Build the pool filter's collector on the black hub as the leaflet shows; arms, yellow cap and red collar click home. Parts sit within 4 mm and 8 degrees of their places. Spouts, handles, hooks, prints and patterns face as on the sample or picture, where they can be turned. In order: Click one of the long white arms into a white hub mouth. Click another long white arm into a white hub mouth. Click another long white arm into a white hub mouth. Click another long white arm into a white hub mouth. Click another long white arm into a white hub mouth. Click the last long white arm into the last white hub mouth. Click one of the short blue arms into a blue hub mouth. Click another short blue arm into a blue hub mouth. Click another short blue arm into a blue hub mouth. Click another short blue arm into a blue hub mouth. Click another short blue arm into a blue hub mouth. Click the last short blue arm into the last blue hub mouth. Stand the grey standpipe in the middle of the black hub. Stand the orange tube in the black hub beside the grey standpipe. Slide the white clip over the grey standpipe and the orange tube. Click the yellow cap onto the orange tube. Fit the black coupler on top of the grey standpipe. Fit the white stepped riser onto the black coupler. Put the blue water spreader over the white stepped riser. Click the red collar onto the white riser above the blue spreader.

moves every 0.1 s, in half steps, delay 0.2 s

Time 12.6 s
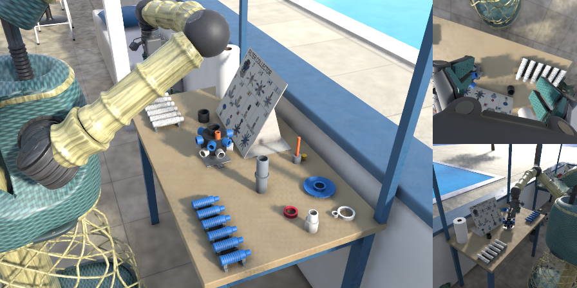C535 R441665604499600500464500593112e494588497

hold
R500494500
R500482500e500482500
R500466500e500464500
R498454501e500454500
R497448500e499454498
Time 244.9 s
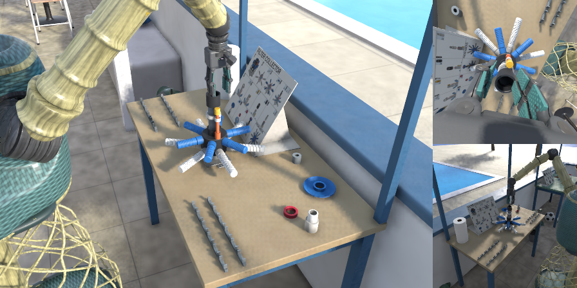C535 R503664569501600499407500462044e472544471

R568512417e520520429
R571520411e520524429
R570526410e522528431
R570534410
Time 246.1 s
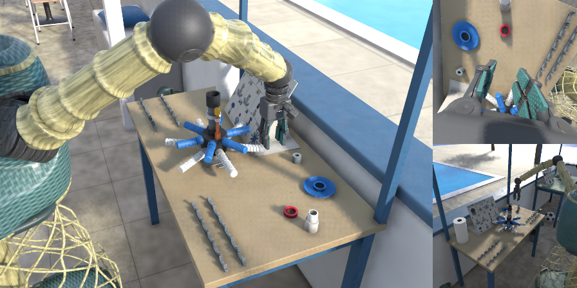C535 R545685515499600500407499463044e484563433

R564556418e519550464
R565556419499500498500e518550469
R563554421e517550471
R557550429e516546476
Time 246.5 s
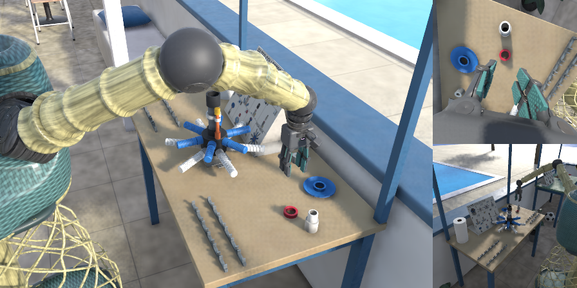C535 R561699495499600499407499463044e490577422

R548548439e515540484
R533546458e515534492
R519542476e513528499
R508532491
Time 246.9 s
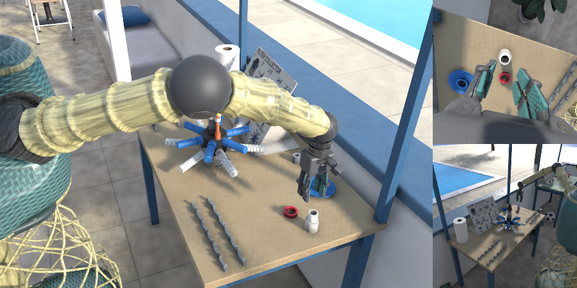C535 R571711481499600499407499463044e493586417

R502520499
hold
R498500501
hold
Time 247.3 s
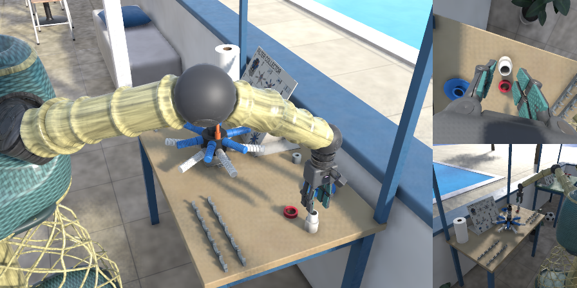C535 R572716480500600499407499463044e494589418

R498500501
hold
hold
hold
hold
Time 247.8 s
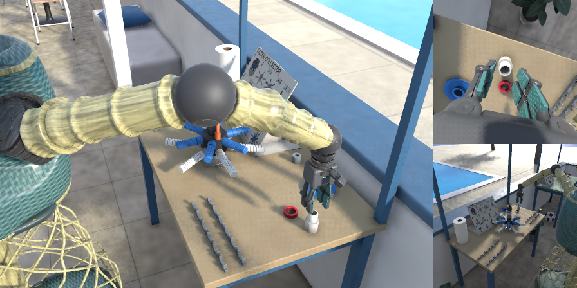C535 R572716480500600499407499463044e494589418

hold
R498496501
R497496503
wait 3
R500508500
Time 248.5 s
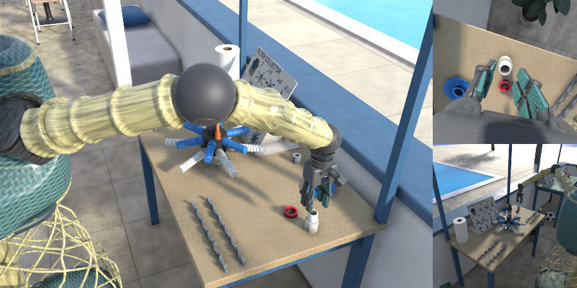C535 R572715480500600499407499463044e494589418

R498520501
R498536501
R498548501
R497548500
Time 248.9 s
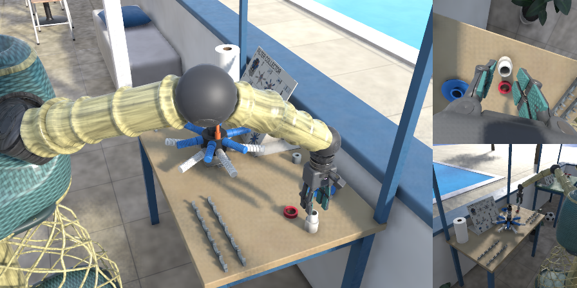C535 R572719480500600499407499463044e495590419

R498540501500500500500
R498528501e510520505
R498518501
R497508500
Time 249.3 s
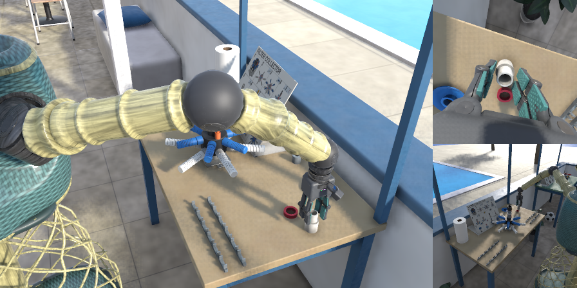C535 R572729480499600499407499463044e498595422

hold
R498498501
R498498501500500500460
R498498501500500500460
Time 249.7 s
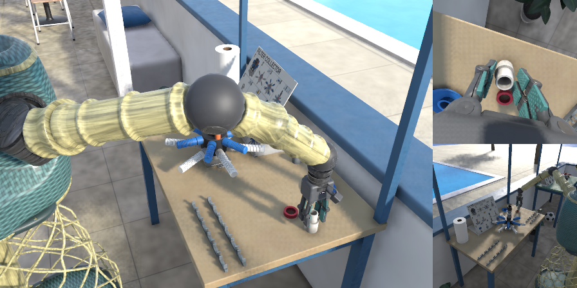C535 R572730480499600499407499463044e499596422

R500498500500500500460
R500502500500500500472
hold
hold
hold
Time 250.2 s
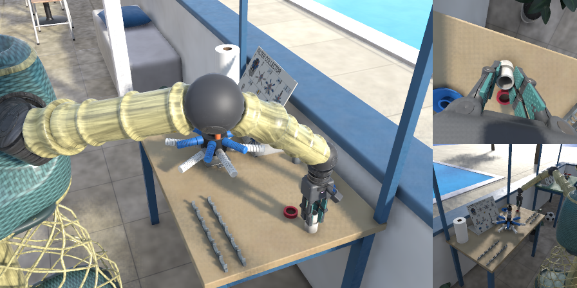C535 R572730480499600499407499463028e499596422

hold
R498492501
R498478501
R494458505
R489442512
R475438530
R463438549e483458505
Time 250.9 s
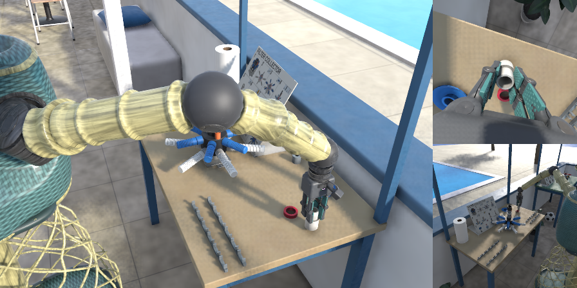C535 R572726480499600499407499463028e497593421

R449434563e483452514
R441426573e480444520
R438422578e479442524
R438424578
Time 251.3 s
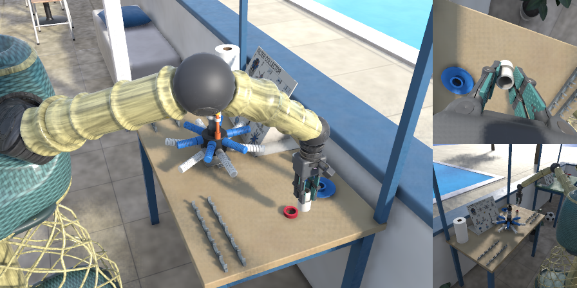C535 R563710492500600499407499463028e492580424

R438426575
R437426577
R438424578e475452530
R438424578e477456528
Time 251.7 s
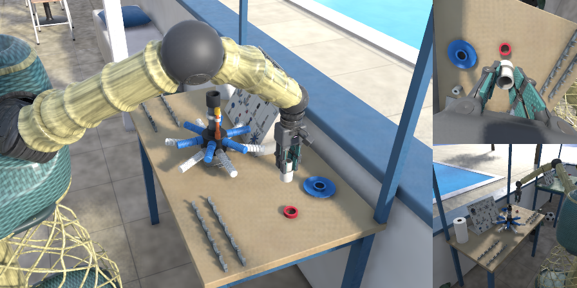C535 R551696506500600499407500463028e488571429

R437426579e475456532
R437428579
R437430579501498502500
R435428581
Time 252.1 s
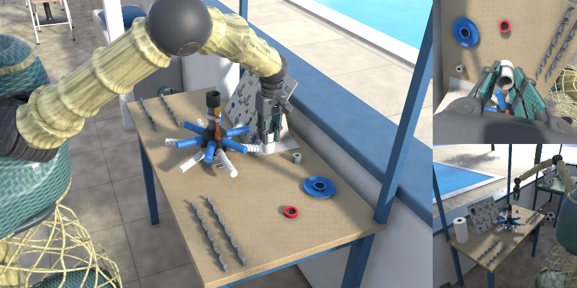C535 R537678525500600499407500463028e481557438

R435430581
R434434582e474464546
R433438585e476468548
R433444585e474470552
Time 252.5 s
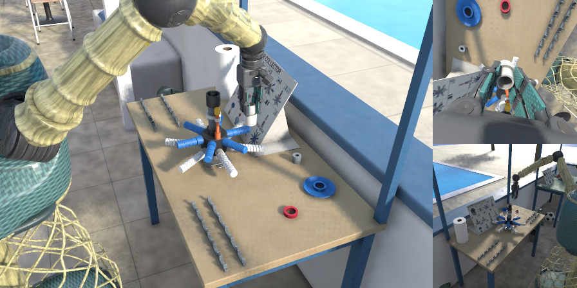C535 R523663543500600499407500463028e475548449

R432452586e475472559
R432464586e477476562
R435482581e482482564
R441498573
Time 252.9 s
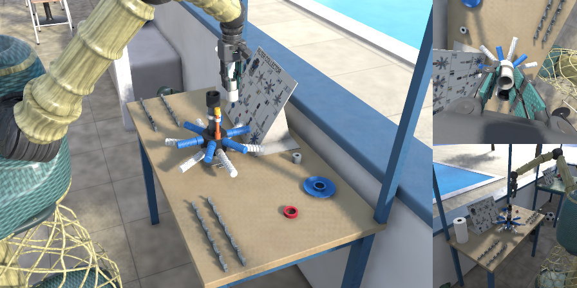C535 R508651562500600499407500463028e469541462

R455512558
R467522542
R482524521
R494518505
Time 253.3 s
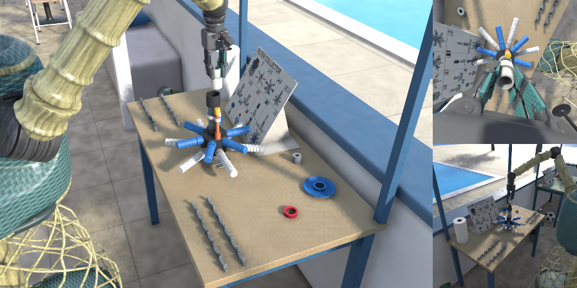C535 R497652576500600499407500463028e466539474

R500508500
R500502500
hold
hold
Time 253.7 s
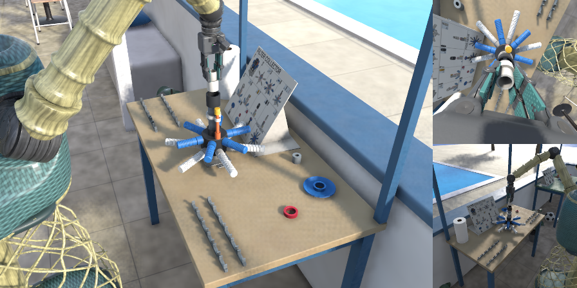C535 R496655578500600499407500463028e467540475

hold
hold
hold
R500508500
R500516500
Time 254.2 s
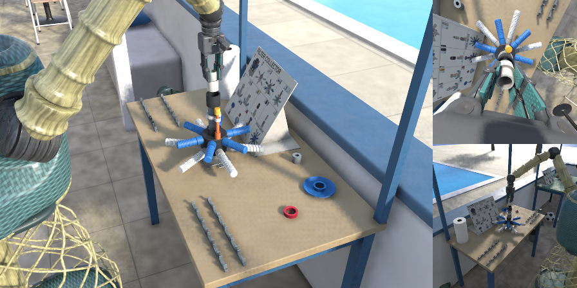C535 R496655578500600499407500463028e467540476

R500520500
R500522500
R500522500
R500522500
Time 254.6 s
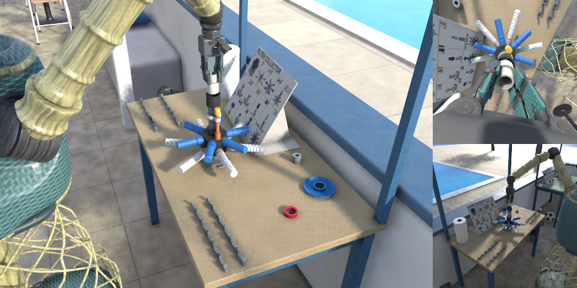C535 R496658578500600499407499463028e468541477

R500524500
R500528500e513512502
R500526500e513512502
R500520500e507508502
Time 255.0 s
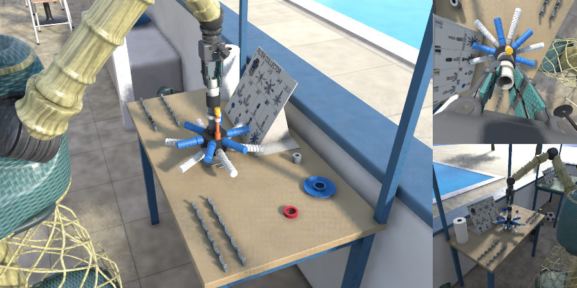C535 R496662578500600499407500463028e469542478

R500518500e505506503
R500518500e504504502
Re504504502
hold
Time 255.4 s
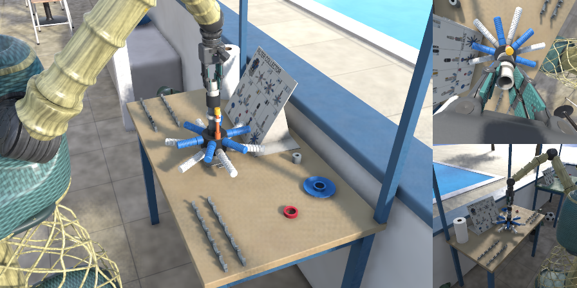C535 R496664578500600499407500463028e470543478

hold
R500508500500500500517
R500500500
R498498501
R497494500
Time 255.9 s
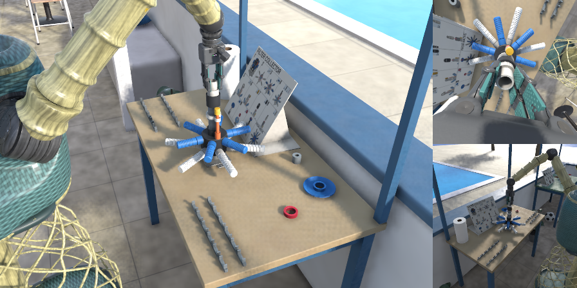C535 R496664578500600499407500462043e470543478

R497486500
R500478500
R506462498
R512448495500500500507
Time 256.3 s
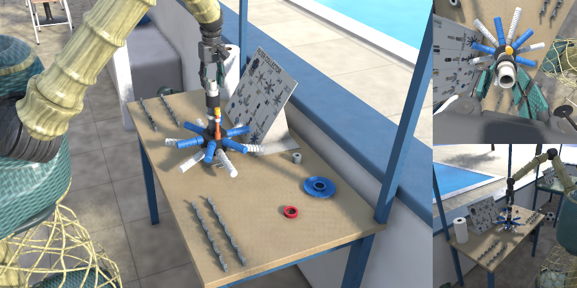C535 R496661578500600499407500462045e469542477

R521454490
R528472486
R535486482
R543492479
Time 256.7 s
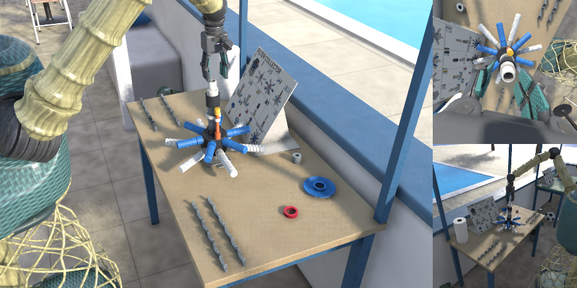C535 R499653576500600499407500463052e468541474

R559500470
R575510461
R590528454e539536469
R598544448e546544470
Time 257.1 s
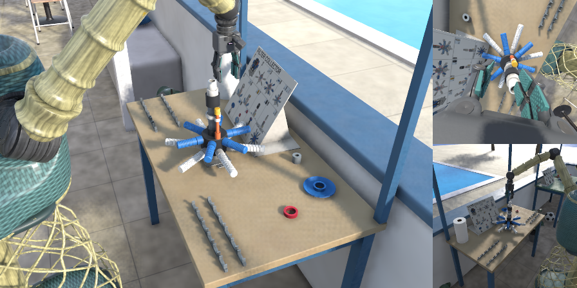C535 R512652569500600499407500462052e472544468

R600556450e545546479
R594562452e542548484
R590568454e542550487
R587572456e542552490
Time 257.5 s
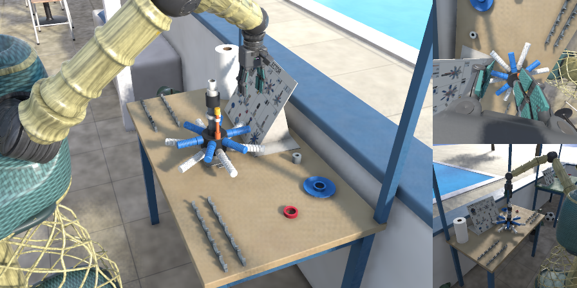C535 R531662559499600499407499462052e479551463

R587578456e543556494
R584582456e541558498
R582584457e540560500
R579582460e538562501
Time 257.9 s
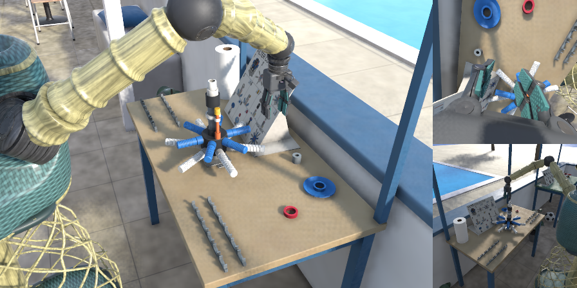C535 R552681548499600499407499462052e491567460

R579582460499502498500e540568503
R581582459
R582584460
R579584460
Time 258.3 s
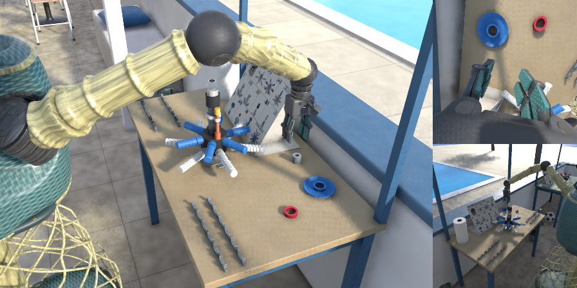C535 R567697540499600498407498463052e498578460

R570576465
R559568473
R541558483
R525550489
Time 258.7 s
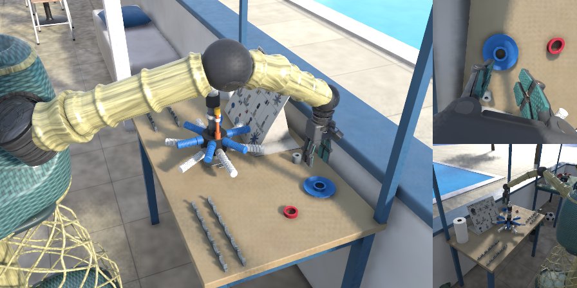C535 R585716530498600498407498463052e506597463

R511534498
R501522502
R497510503
hold
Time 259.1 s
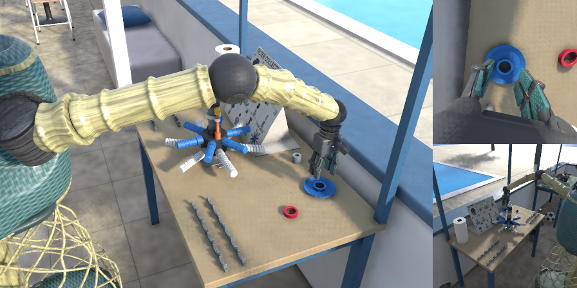C535 R589725528499600498407498463052e508604465

hold
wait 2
R498506501
R498518501
R498536501e506526500
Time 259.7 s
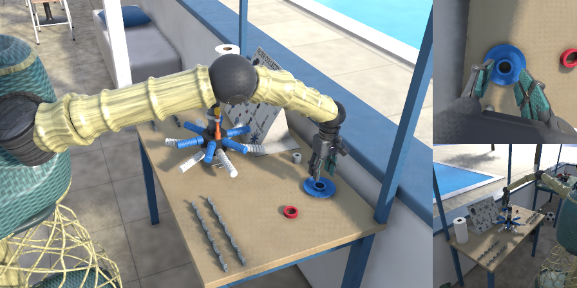C535 R589725528499600498407499463052e508604465

R498548501
R500550500
R500540500
R498530501
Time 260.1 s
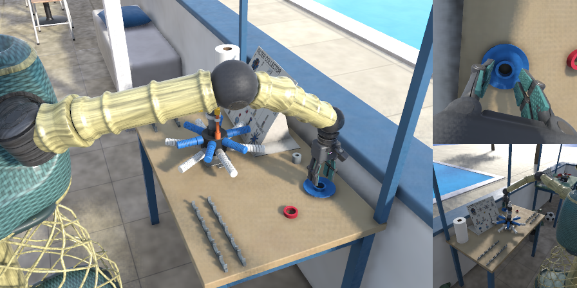C535 R589734528499600498407498463052e510610467

R498518501
R498508501
hold
hold
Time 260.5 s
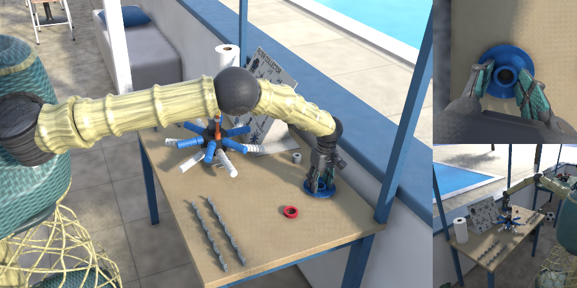C535 R589740528499600498407499463052e511613468

R497498500500500500460
R497498500500500500460
R500498500500500500460
R500498500500500500490
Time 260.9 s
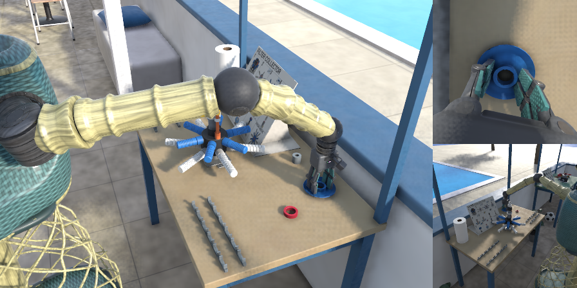C535 R588740528499600499407499463043e511613468

R498500501500500500490
R498498501500500500490
hold
hold
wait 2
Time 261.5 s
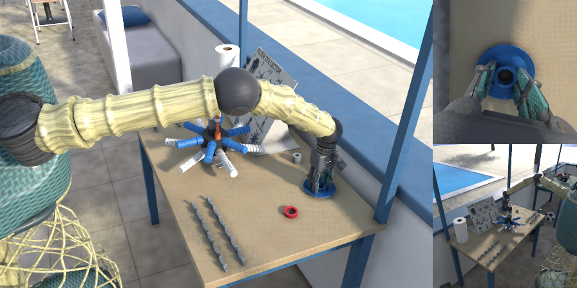C535 R589740528499600499407499463043e511613468

R498488501
R498476501
R493456504
R485440508
R468428518
